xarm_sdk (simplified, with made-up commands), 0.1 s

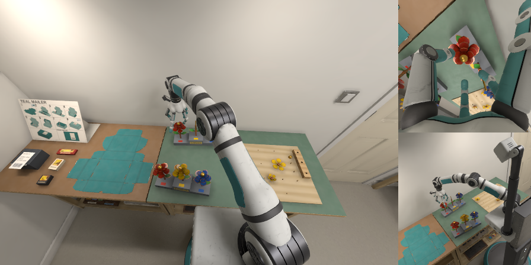R 681 365 229, 0 0 -100, 6 -100 0, 67, tips 0 -43 147, 112 -37 130, 23 33 147, -24 34 147, -108 -35 134. Base. Camera 21 195 894, 64 4 -76, 7 -100 0
arm.set_servo_cartesian([681.4, 365.1, 228.8, -179.9, 0.1, 3.3])
arm.set_gripper_position(362)
arm.move_thumb(0.0, -43.1, 147.0)
arm.move_index(111.9, -36.7, 129.6)
arm.move_middle(23.5, 32.7, 146.5)
arm.move_ring(-24.4, 33.6, 146.8)
arm.move_little(-108.0, -34.9, 133.6)
base.move(0.0, 0.0, 0.0)

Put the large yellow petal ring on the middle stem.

arm.set_servo_cartesian([673.7, 332.4, 247.4, -179.9, 0.1, 3.0])
arm.set_gripper_position(402)
arm.move_thumb(0.0, -45.7, 146.8)
arm.move_index(112.5, -36.5, 129.4)
arm.move_middle(26.7, 37.0, 146.4)
arm.move_ring(-26.7, 37.1, 146.4)
arm.move_little(-112.4, -36.5, 129.7)
base.move(-0.1, -0.1, 0.0)
